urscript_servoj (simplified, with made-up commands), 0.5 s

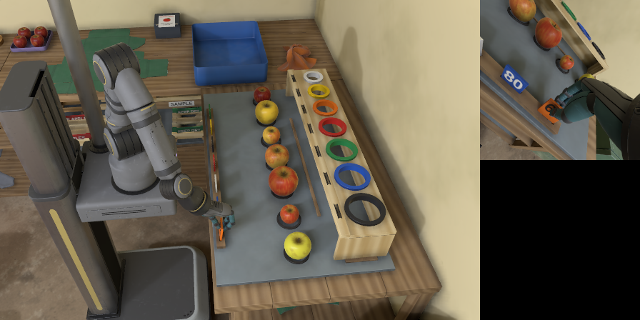R joints 63 5 6 143 73 31 -121, 303 -198 59, 0 0 -100, 100 0 0, 1, tips 13 32 104, 18 45 105, 4 45 105. Torso joints 512. Base. Camera 279 -925 1028, 7 71 -70, 99 -10 0
servoj([1.1029, 0.0847, 0.1131, 2.4916, 1.2727, 0.5440, -2.1134])
rq_move(253)
set_thumb([0.013, 0.032, 0.104])
set_index([0.018, 0.045, 0.105])
set_middle([0.004, 0.045, 0.105])
set_torso([0.512])
set_base([0.000, 0.000, 0.0000])

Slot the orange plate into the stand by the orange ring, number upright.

servoj([0.9046, -0.0543, 0.3047, 2.4250, 0.9187, 0.4978, -1.4971])
rq_move(255)
set_thumb([0.014, 0.042, 0.101])
set_index([0.017, 0.039, 0.103])
set_middle([0.004, 0.042, 0.104])
set_base([0.000, 0.000, 0.0001])
